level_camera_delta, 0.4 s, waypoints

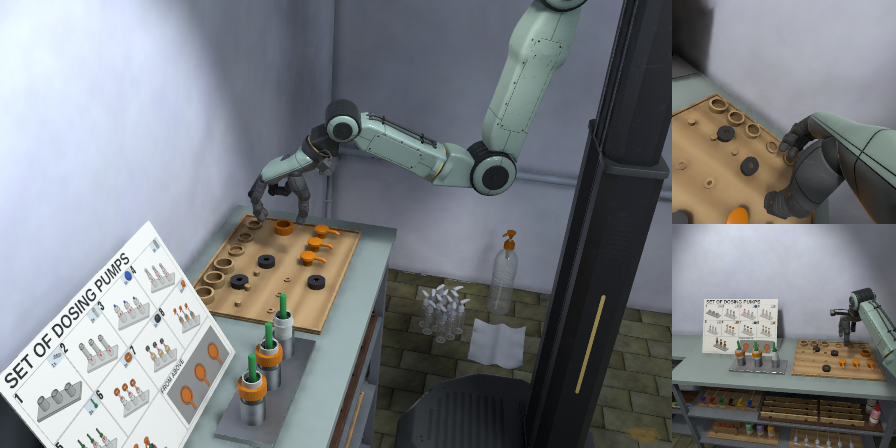R -93 765 1357, 0 100 0, -97 0 23, 67, tips 19 13 149, 31 99 150, 8 99 150, -13 48 79. Camera 883, 2 50 87, 100 -4 0

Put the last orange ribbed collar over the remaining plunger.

R498556613501500500501t500500500i500500500m500500500r500500500
